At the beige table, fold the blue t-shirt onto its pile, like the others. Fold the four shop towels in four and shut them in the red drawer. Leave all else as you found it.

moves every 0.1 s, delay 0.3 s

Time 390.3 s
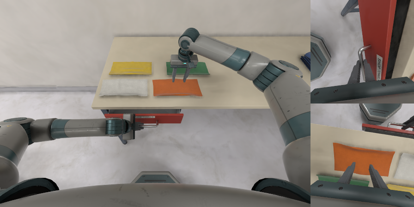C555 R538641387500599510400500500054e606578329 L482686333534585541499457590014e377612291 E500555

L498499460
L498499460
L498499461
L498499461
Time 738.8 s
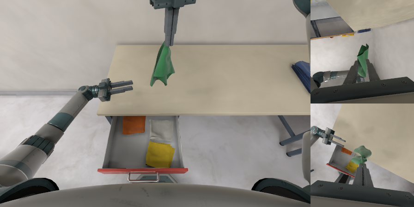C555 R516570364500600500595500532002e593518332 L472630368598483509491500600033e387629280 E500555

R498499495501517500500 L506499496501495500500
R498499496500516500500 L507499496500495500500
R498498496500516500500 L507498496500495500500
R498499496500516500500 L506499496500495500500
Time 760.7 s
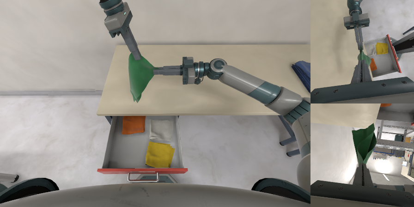C555 R501600363401513509491500400003e633594303 L485585364532595497491500400003e392510319 E500555

R487495474498497479500 L477506472498497485500
R486496472498496478500 L476507469498497485500
R484497468498496478500e477429528 L475509466498496485500
R482497466497496477500e470430528 L474511464497496485500
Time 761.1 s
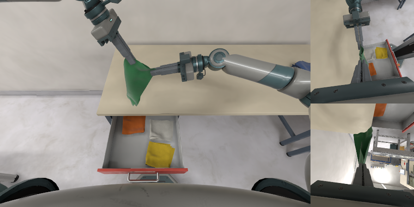C555 R498598357405531506494500400003e635575310 L480586358546589498494501400003e378517312 E500555

R480497464497497479500 L474512463497497486500e457531457
R480498465497497481500 L474514463497497488500
R480501468498498485500 L475517467498498491500
R481506471499498489500 L477520470499499493500
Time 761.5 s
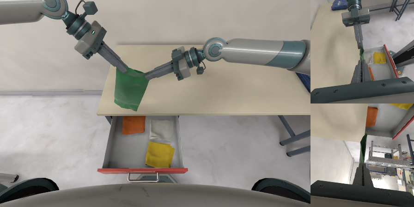C555 R493597349414552502498499400003e630553318 L472589349559581498498500400003e363527301 E500555

R480515475501499493500 L478525474500500495500
R480524478502500495500 L479530477502500496500
R481534480503500497500 L481535480
R482539483503500498500 L483538483502500498500
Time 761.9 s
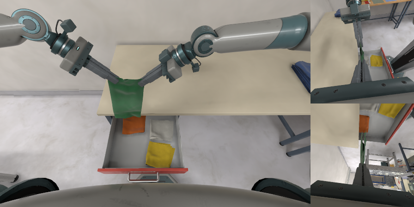C554 R487597339425566498500497400003e620538325 L465594339568573499501497400003e352536288 E500555

R486542486 L486540487
R489542490 L489541491501500500500
R493542493 L492542494
R494542495e491535505 L494541495e501513501
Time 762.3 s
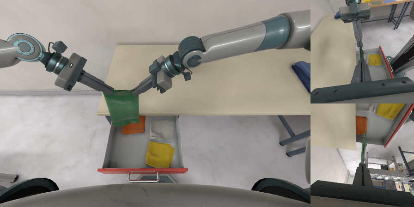C554 R481606333428569499500499400003e612538330 L458604333571571500500499400003e347543279 E500555

R496539496 L496539496e501511504
R497535497 L497535497e502508506
R499528498 L498528498e503508505
R500521498 L499521498
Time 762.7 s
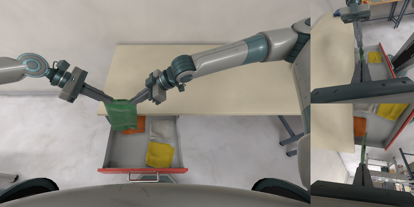C554 R477619331428570500500500400003e608549333 L455617331571570500500500400003e345549276 E500555

R501513499 L500512499
hold
hold
hold
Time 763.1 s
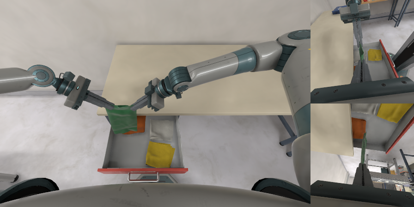C554 R476629330428570500500500400003e606557333 L454627330571570500500500400003e346551277 E500555

hold
hold
hold
R502499498 L502499499
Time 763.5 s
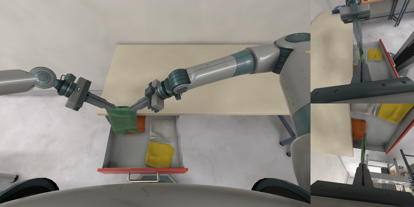C554 R476631330428570500500500400003e606559333 L454628330571570500500500400003e346551277 E500555

L503499499
R503499498
hold
R502499499
hold
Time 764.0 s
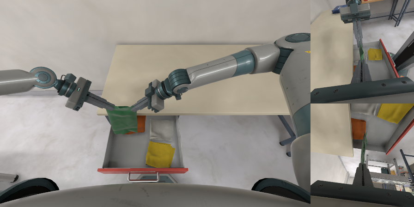C554 R477631330428570500500500400003e606559333 L454628330571570500500500400003e346551278 E500555

hold
R502500497 L502501497
R503502495500500499500 L503504495501500501500
R505506491500500498500 L504508491501500503500
R506510488500499497500 L505513489
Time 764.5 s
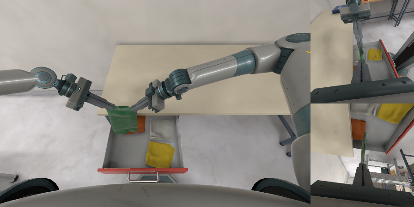C554 R477631330428570500500500400003e606559333 L455628330571570500500500400003e346551278 E500555

R505516486 L504518486500499503500
R504521484499499498500 L503523485499499502500
R502525484498500499500 L502526484498500502500
R502527484497500499500 L501528484497500501500
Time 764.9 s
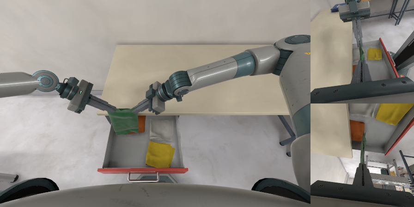C554 R478633328430571500500500400003e607560333 L456631328569572501500501400003e346551278 E500555

R502527482497500500500 L501527483496500501500
R502526480497500500500 L501525481
R501523476497500500500 L501523477497500501500
R501521474 L501521474e500508498
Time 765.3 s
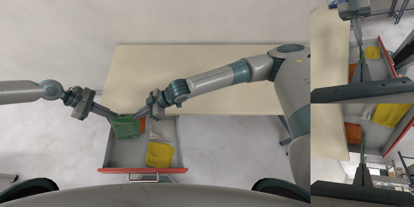C554 R478639324430572498501498400003e606566332 L456638324568573500501499400003e347554279 E500555

R501520472498500500500 L501520472498500500500e499506497
R501519471498500500500 L501519471498500500500
R501519472498500500500 L501519471498500500500
R501519472498500500500 L501519472498500500500
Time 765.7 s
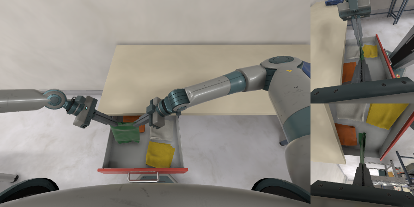C554 R478648317430572496501495400003e606575330 L456647317568573497501495400003e347557279 E500555

R501519472498500500500 L501519472498500500500e498516491
R501518471498500500500 L500518472497500500500
R501518471498500500500 L500518471
R501517471498500500500 L500517471498500500500
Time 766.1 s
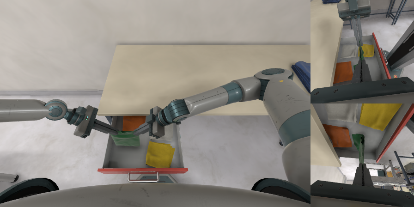C554 R479655309431572494500493400003e606585327 L456653309568573496500493400003e346560278 E500555

R501517471 L501517470
R501516470 L501516470499500501500
R501516470499500500500e498525486 L501516470e498513489
R501515469e498525486 L501515470
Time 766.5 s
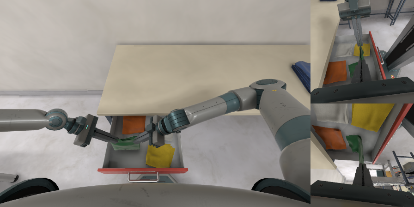C554 R479660300430572493500491400003e607594323 L456659300569572494500491400003e345564274 E500555

R501515469e498525485 L501515470
R501514469e498526484 L501514470
R501512472e499524484 L501512472
R501510475e499521485 L501510474
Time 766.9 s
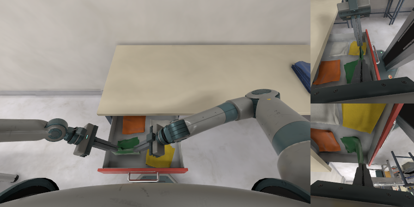C554 R479665292431572492500490401003e606602319 L456664292568573493501490400003e345567271 E500555

R501508480e499516488 L501507479
R501505485e499511492 L501505484
R501503490e499506496 L501503490
hold
